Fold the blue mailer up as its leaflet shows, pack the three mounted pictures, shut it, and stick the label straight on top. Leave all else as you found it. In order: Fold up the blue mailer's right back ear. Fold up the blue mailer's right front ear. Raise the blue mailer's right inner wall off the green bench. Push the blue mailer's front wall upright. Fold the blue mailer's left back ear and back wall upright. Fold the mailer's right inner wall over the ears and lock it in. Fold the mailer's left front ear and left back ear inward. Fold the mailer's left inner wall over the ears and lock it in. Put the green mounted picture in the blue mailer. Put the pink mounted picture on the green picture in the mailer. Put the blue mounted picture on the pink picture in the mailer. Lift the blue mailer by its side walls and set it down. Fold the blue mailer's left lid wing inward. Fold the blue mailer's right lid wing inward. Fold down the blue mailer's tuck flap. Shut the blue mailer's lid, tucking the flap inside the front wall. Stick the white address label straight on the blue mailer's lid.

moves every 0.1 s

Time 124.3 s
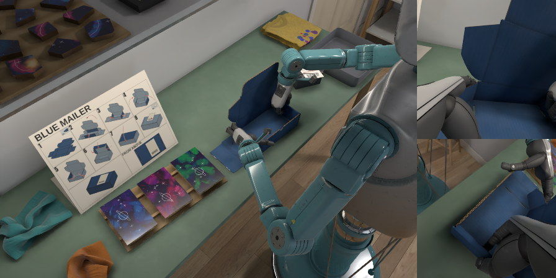C550 R581755501533589531435545439000t515539623i516561624m507544566e649703513 L548754466556557559578486439096t515536606i521370607m504370608e560723352

R499500499498500503500t502520492m500500498 L500507500499501500500
R500499500493500508500t502515495i502488496 L500503500495501496500
R501498501490500511500t501511496i501492497m500501498 L499499501493500493500
R501496502489500512500t501508497i501494498 L498496502492500491500t494496502i499504502
R501496503488500512500t500506498i500495499 L494495499493503494500i498504501
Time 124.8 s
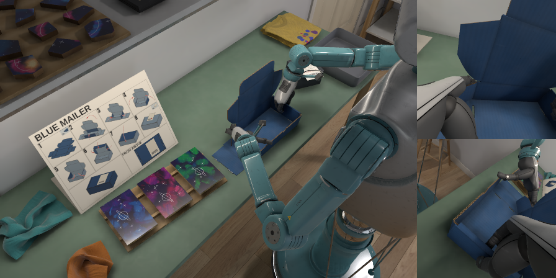C550 R581754501517597516429524433000t515540622i516561624m507545563e657704514 L547753466563558552575471441096t505533607i521373608m504369608e557723356

R502497503488500512500 L487495494495506501500t505501500
R503498503488500512500t501505499i501495499 L481496490497507506500t508503499i500498499
R503498503488500512500i501496499 L481496489498507507500t508504498i501496498
R503498503488500512500 L486498491499505506500t505503499i501497499
R503498503488500512500t500504499 L493499496
